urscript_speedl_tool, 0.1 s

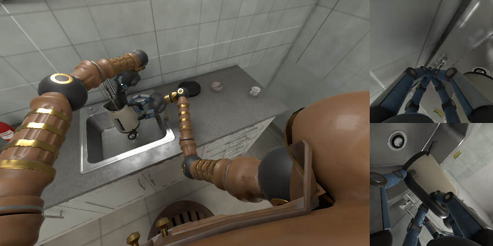R -281 644 584, -95 29 -15, -29 -96 -5, 145, tips 0 -93 177, 7 -2 177, 0 72 178, -7 -2 177. L -405 594 748, -62 76 20, 77 57 28, 10, tips 0 12 179, 13 0 179, 0 -18 179, -13 -1 179. Camera 741, 0 80 60, 100 0 0

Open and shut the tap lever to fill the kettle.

speedl(in_tool([-0.001, -0.004, -0.002, 0.00, 0.00, 0.00]), a=5) # right
rq_move(85) # right
set_thumb([0.000, 0.000, 0.000]) # right
set_index([0.000, 0.000, 0.000]) # right
set_middle([0.000, 0.000, 0.000]) # right
set_ring([0.000, 0.000, 0.000]) # right
speedl(in_tool([0.020, 0.000, 0.004, 0.06, 0.11, -0.06]), a=5) # left
rq_move(255) # left
set_thumb([0.000, 0.000, 0.000]) # left
set_index([0.000, 0.000, 0.000]) # left
set_middle([0.000, 0.000, 0.000]) # left
set_ring([0.000, 0.000, 0.000]) # left
